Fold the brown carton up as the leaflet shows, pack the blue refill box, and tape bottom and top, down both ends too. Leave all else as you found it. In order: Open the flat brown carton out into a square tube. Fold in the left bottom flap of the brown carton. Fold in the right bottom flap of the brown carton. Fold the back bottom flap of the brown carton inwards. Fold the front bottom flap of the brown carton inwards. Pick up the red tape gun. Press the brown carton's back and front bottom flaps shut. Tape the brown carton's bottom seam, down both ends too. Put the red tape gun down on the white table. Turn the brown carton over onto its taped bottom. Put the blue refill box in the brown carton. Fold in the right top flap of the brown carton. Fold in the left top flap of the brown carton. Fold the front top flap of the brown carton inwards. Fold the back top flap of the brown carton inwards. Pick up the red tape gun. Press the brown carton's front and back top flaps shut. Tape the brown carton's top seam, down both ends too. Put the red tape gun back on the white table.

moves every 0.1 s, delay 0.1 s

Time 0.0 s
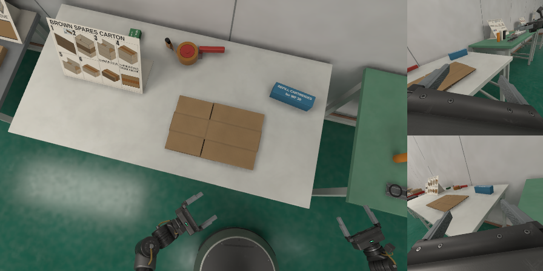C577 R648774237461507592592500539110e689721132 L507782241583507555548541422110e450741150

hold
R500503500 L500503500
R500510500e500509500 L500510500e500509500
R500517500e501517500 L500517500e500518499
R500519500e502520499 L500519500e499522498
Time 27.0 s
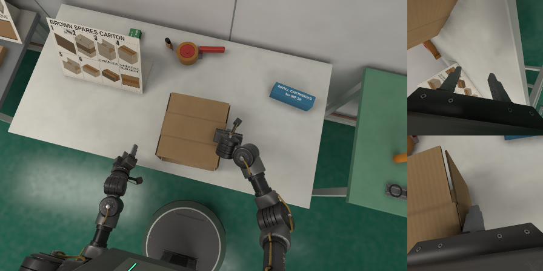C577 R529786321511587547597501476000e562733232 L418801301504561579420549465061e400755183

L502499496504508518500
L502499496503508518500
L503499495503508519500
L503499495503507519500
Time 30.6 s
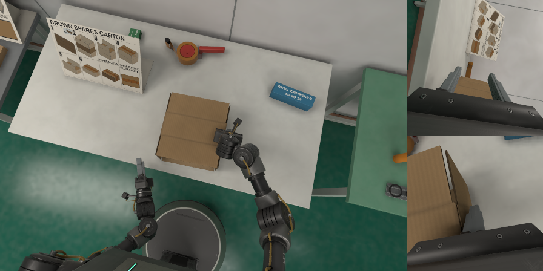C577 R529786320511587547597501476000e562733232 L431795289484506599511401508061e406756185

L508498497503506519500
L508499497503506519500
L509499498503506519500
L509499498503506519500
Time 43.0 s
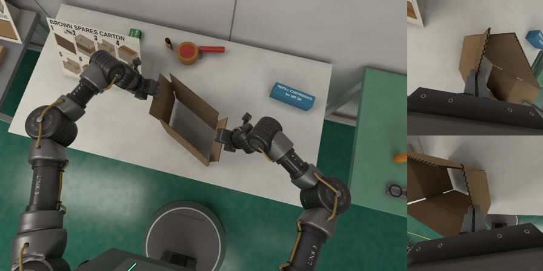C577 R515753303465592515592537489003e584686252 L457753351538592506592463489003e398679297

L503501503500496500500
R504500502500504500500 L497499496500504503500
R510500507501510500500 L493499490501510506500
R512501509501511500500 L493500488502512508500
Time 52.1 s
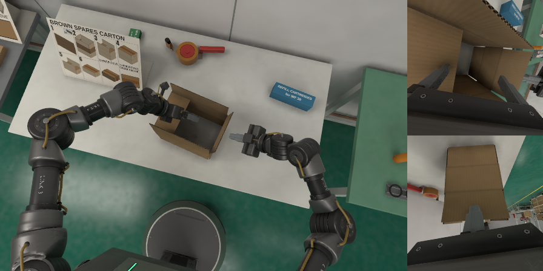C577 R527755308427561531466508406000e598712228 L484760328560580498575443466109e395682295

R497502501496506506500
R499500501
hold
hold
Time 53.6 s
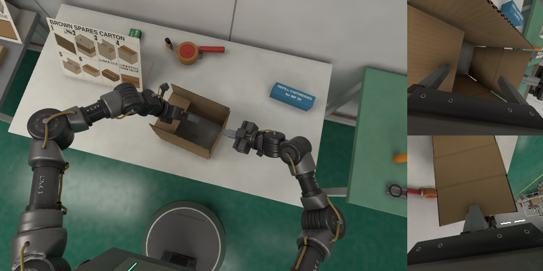C577 R518753313425557533460500408000e592713232 L484761328560580499575443467110e394683295

R485502507
R484505507
R482506508
R483509507
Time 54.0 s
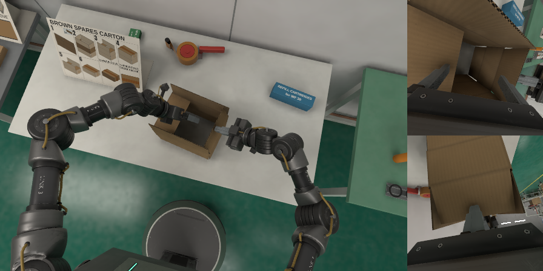C577 R512754315425557533460500408000e587714236 L484761327560580499576443467110e394683295

R484510506 L500501499500500499500
R486512505 L500501499
R488513504
R492514503 L501503500501500502500
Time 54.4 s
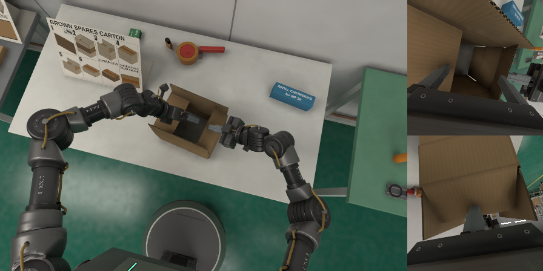C577 R506758318425557533460501408000e582715238 L484761327560580499575443467109e394683295

R495516501 L502504500502500505500
R499517500 L503506500504500509500
R502518499 L504508499505500512500
R504517498 L504509499506500514500
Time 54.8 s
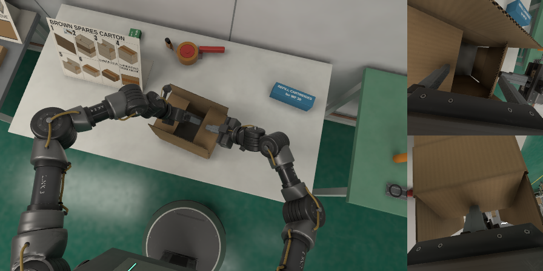C577 R505764318424556533460501408000e580717238 L485763327548588504583457464109e399681296

R504515498 L504509499506500515500
R505513498 L504510499507500516500
R505512498 L503511499508500517500
R504510497 L503511499507500516500
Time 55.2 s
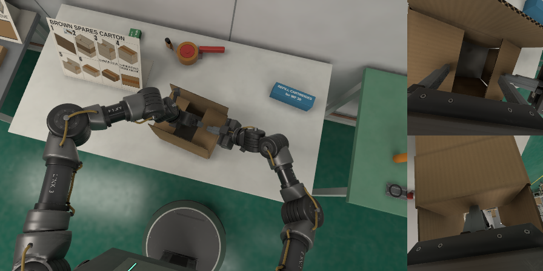C577 R506767318424556533460501408000e579718237 L486767326526596514590481461110e413677298

R503507498 L502510500507500515500
L502509500506500512500
R503502498 L501507500504500509500
R516489492 L500504500502500505500
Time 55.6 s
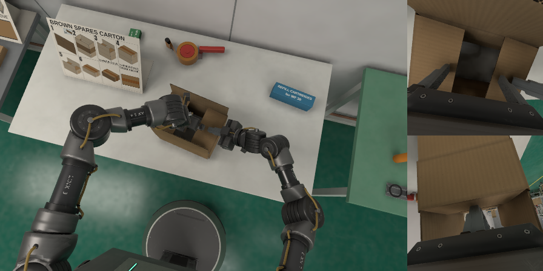C577 R507768317425557533460500408000e580719237 L487770326509597521592500460109e427676296

R531473489499500500533
R538465496501500502500
R536466509502500505500
R531468524503500507500
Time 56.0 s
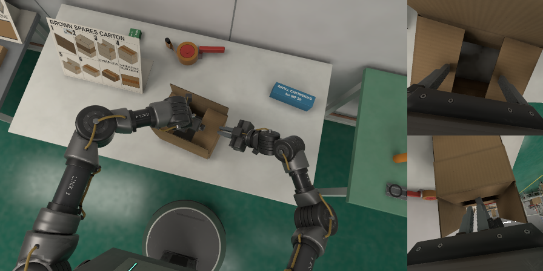C577 R520756316423554534460500408023e590713234 L487770326508597521592501460110e428676296

R528470535504500508500
R520476539504500509500
R512483535503500507500
R505491522502500504500
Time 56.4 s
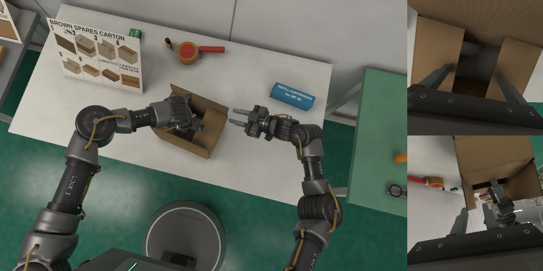C577 R529746330417543536460500408033e586703244 L487770326509597521592500460110e428676296

hold
R501500501
hold
R500500500
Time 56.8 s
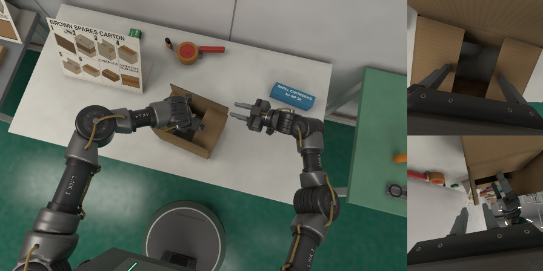C577 R529745333417542536460500408033e584701246 L487770326509597521592500460110e428676296

R495503502
R487507506
R481509509
R480510509
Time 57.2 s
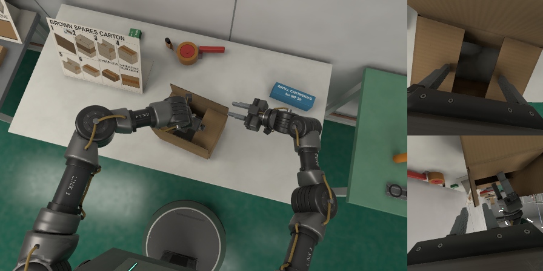C577 R524748335417542536460500408033e580702248 L487770326509597521592500460110e428676296

R483508508500500500467
R488506505
R493503503
R497502502
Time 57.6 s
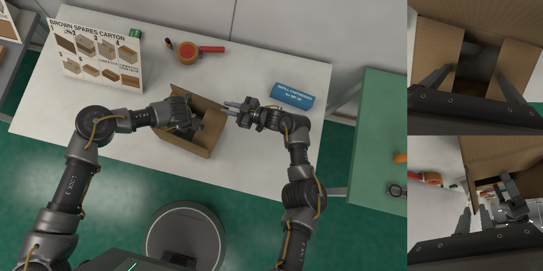C577 R519750337417542536460500408006e575702251 L487770326509597521592500460110e428676296

hold
hold
R498502498504500498500
R496502493511500495500
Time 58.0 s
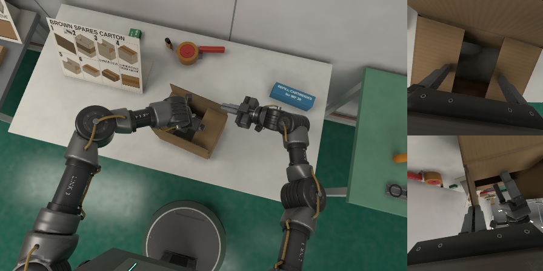C577 R519750336418542538460504408003e576703250 L487770326509597521592500460110e428676296

R495503488517500492500
R494504487519500492500
R494505487519500492500e518524470
R494506487519500492500
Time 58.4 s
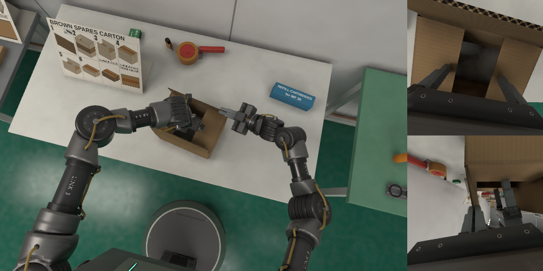C577 R517750332422541548462529412003e584713238 L487770326509597521592500460110e428676296

R494507487520500492500
R494508488519500492500
R494509488519500492500 L500490500
R494511489520500492500 L500468500
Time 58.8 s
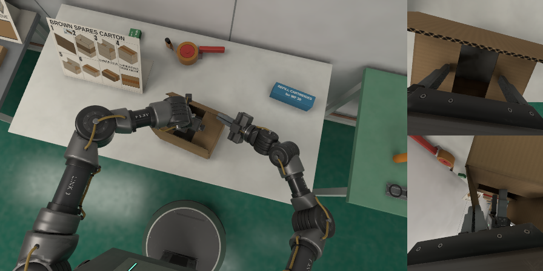C577 R515753327427536558467555424003e588721228 L487769326509597521592500460110e428675296

R494512489520500491500 L501450501
R495513489519500491500 L501443501
R495513491519500492500 L497451494501500499500e490464502
R496514492519500492500 L491465483503500498500e482473502
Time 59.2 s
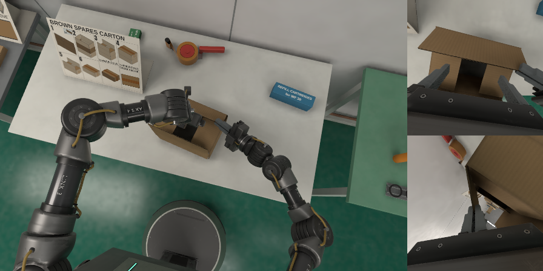C577 R513757322431526567476580445003e588728220 L486746324510597523592500460110e424661298

R496515492520500491500e494514485 L485480470505500497500e474486503
R496515494519500491500 L480493460507500497500e476489502
R496515495519500491500 L477500454509500496500e481489501
R497515495519500491500 L476504451509501496500e493485499
